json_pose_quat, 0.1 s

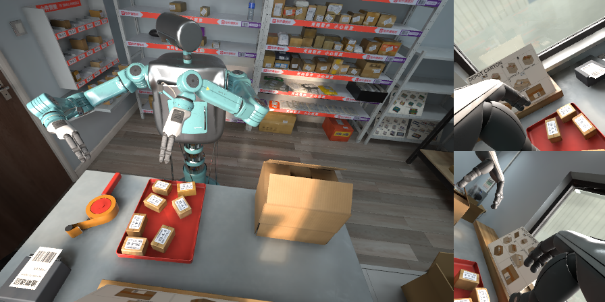R 560 -271 304, 33 42 -84, 63 57 53, 45, tips 15 17 124, 21 77 125, 4 77 125. L 540 -1 343, 3 -26 -97, -100 0 -3, 96, tips 15 9 124, 21 -101 126, 4 -103 125. Base. Camera 1063 168 797, -75 4 -66, -1 100 6
{"right": {"position": [0.560, -0.271, 0.304], "rotation": [0.072, 0.377, 0.883, 0.270], "gripper": 0.045, "thumb": [0.015, 0.017, 0.124], "index": [0.021, 0.077, 0.125], "middle": [0.004, 0.077, 0.125]}, "left": {"position": [0.540, -0.001, 0.343], "rotation": [0.081, 0.700, -0.702, 0.104], "gripper": 0.096, "thumb": [0.015, 0.009, 0.124], "index": [0.021, -0.101, 0.126], "middle": [0.004, -0.103, 0.125]}, "base": [0.000, 0.000, 0.000]}

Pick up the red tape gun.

{"right": {"position": [0.559, -0.271, 0.305], "index": [0.021, 0.076, 0.125], "middle": [0.004, 0.076, 0.125]}, "left": {"position": [0.540, 0.000, 0.343], "index": [0.021, -0.102, 0.126]}, "base": [-0.001, -0.050, 0.008]}
